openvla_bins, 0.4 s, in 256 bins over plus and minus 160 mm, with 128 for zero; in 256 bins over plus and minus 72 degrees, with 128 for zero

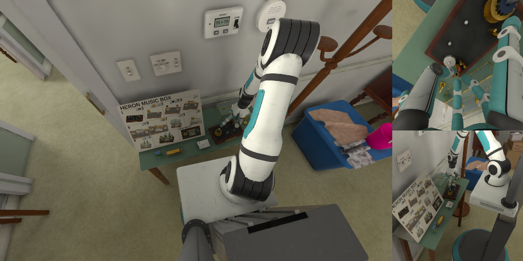R 261 -75 983, 0 46 89, -17 -88 45, 18, tips 0 -17 146, 108 -35 133, 10 13 146, -10 14 147, -109 -35 132. Camera 915, 0 -47 -88

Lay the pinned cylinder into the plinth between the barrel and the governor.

74 132 90 127 131 135 54 128 120 128 129 128 127 132 134 128 124 134 128 128 128 128
